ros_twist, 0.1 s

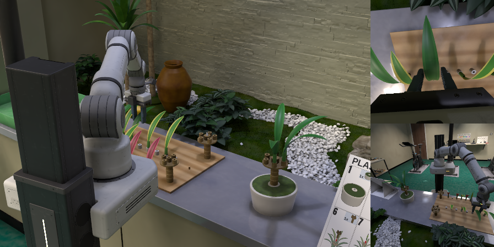R 700 311 112, 0 0 -100, -19 -98 0, 39. Base. Camera -988 -831 999, 80 44 -41, 47 -88 -2

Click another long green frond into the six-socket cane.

twist: {linear: {x: 0.000, y: 0.000, z: 0.000}, angular: {x: 0.00, y: 0.00, z: 0.00}}
gripper: {position: 0.001}
cmd_vel: {linear: {x: 0.000, y: 0.000}, angular: {z: 0.00}}
